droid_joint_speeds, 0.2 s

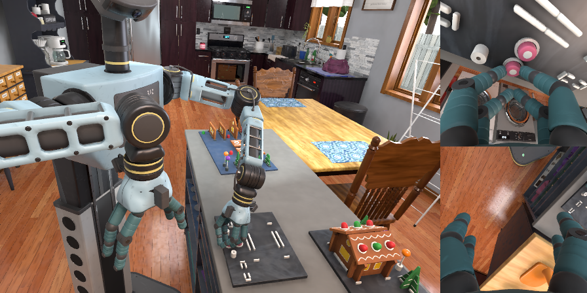R joints -14 101 30 135 -72 93 160, 331 -291 290, 0 0 -100, 36 93 0, 112, tips 19 -66 131, 19 66 131, -19 66 131, -19 -66 131. L joints 83 24 -115 93 -81 48 35, 401 3 35, -15 -32 -93, 89 -46 2, 15, tips 19 15 131, 19 -16 131, -19 -6 131, -19 6 130. Torso joints 780. Base. Camera 557 -601 653, -29 86 -43, 93 35 8

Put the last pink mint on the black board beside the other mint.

[0.00, 0.00, 0.00, 0.00, 0.00, 0.00, 0.00, 0.00, 0.000, 0.000, 0.000, 0.000, 0.000, 0.000, 0.000, 0.000, 0.000, 0.000, 0.000, 0.000, 0.01, 0.01, 0.00, 0.02, 0.00, 0.00, 0.01, 1.00, 0.000, 0.023, 0.009, 0.000, -0.036, 0.015, 0.000, -0.029, 0.015, 0.000, 0.029, 0.015, 0.000, 0.000, 0.000, 0.00]
